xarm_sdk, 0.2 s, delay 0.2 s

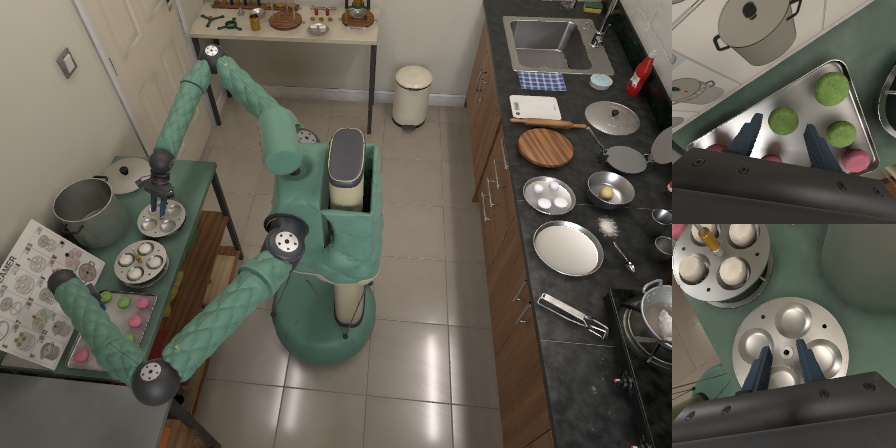R 635 -10 852, 20 46 -86, 91 -40 0, 34. L 730 431 828, 0 0 -100, -71 -71 0, 58. Base. Camera -198 1069 2274, 7 -60 -80, -100 -9 -2
right.set_servo_cartesian([634.6, -10.3, 851.7, -179.8, -30.2, 66.0])
right.set_gripper_position(266)
left.set_servo_cartesian([730.5, 431.0, 827.8, 179.9, -0.1, -45.0])
left.set_gripper_position(452)
base.move(0.0, 0.0, 0.0)

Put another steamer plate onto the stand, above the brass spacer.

right.set_servo_cartesian([634.1, -10.7, 843.4, -179.9, -30.2, 66.0])
left.set_servo_cartesian([730.2, 431.1, 827.9, 180.0, -0.1, -45.0])
base.move(0.0, -0.1, 0.0)
